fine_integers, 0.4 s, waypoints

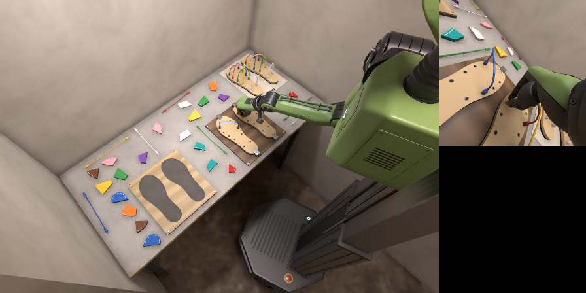R 461 -283 55, 6 -14 -99, 99 -8 7, 0, tips 11 41 125, 17 54 126, 6 45 66, -10 42 59. Base. Camera 226 456 1105, 21 -44 -87, -89 -45 1
46112,-28285,5463,22069,20265,-854,0,1124,4149,12455,1670,5423,12641,631,4458,6642,-985,4168,5917,0,0,0

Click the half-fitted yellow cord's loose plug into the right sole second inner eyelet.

45562,-28224,4295,22131,20283,-1036,0,1582,5049,12143,1810,4331,12334,634,4467,6555,-984,4188,5779,-2,0,-2
